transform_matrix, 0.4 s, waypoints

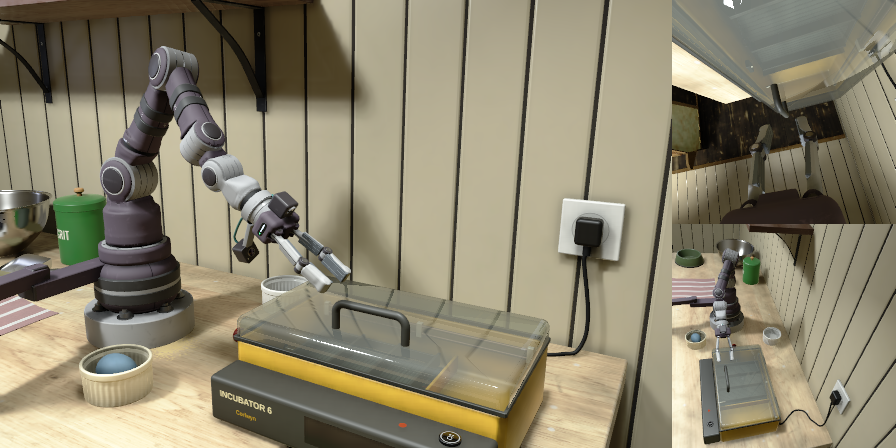R 393 -51 181, 83 0 -56, 0 100 0, 32. Camera 740 -609 405, -50 83 -24, 86 52 0
matrix: -0.560 0.002 0.828 0.393 0.002 1.000 -0.001 -0.051 -0.828 0.001 -0.560 0.181; gripper: 0.032

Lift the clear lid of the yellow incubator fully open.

matrix: -0.560 0.003 0.828 0.435 0.002 1.000 -0.002 -0.052 -0.828 0.001 -0.560 0.152
